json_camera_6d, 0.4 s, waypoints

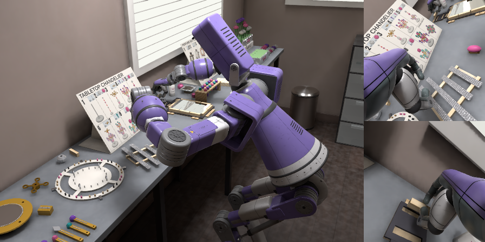R -139 -143 2047, -19 81 56, -85 -42 32, 2, tips 18 34 107, 18 56 109, 6 45 65, -10 42 58. L -165 30 1466, 0 88 48, 31 45 -84, 11, tips 18 -29 107, 18 -66 108, 6 -44 74, -10 -41 66. Base. Camera 827, -3 -89 -45
{"right": {"position": [-0.139, -0.143, 2.047], "rotation": [-0.499, 0.413, -0.762, -0.846, -0.424, 0.324], "gripper": 0.002, "thumb": [0.018, 0.034, 0.107], "index": [0.018, 0.056, 0.109], "middle": [0.006, 0.045, 0.065], "ring": [-0.010, 0.042, 0.058]}, "left": {"position": [-0.165, 0.030, 1.466], "rotation": [0.951, -0.149, 0.272, 0.310, 0.454, -0.835], "gripper": 0.011, "thumb": [0.018, -0.029, 0.107], "index": [0.018, -0.066, 0.108], "middle": [0.006, -0.044, 0.074], "ring": [-0.010, -0.041, 0.066]}, "base": [0.000, 0.000, 0.000]}

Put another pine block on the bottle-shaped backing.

{"right": {"position": [-0.140, -0.132, 2.051], "rotation": [-0.486, 0.399, -0.777, -0.834, -0.478, 0.276], "gripper": 0.000, "thumb": [0.018, 0.038, 0.104], "index": [0.019, 0.052, 0.106], "middle": [0.006, 0.045, 0.065], "ring": [-0.010, 0.041, 0.058]}, "left": {"position": [-0.165, 0.030, 1.466], "rotation": [0.951, -0.149, 0.272, 0.310, 0.454, -0.835], "gripper": 0.011, "thumb": [0.018, -0.029, 0.107], "index": [0.018, -0.065, 0.108], "middle": [0.006, -0.044, 0.073], "ring": [-0.010, -0.041, 0.066]}, "base": [0.000, 0.000, 0.000]}
